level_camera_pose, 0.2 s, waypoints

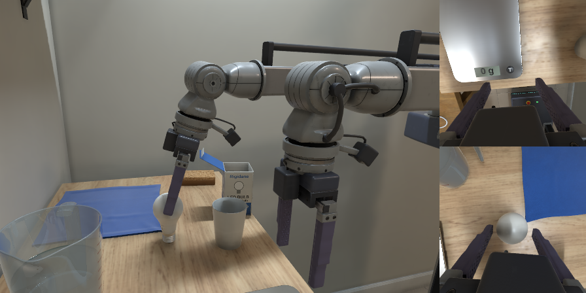R -90 248 504, -27 96 -2, -7 0 100, 70. L 119 256 347, 0 100 0, -27 0 96, 80. Camera 345, 1 27 96, 100 -2 0
R477562376473596498493500600070 L530564337500600500473500596080

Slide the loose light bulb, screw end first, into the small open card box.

R477562376473596498493500600066
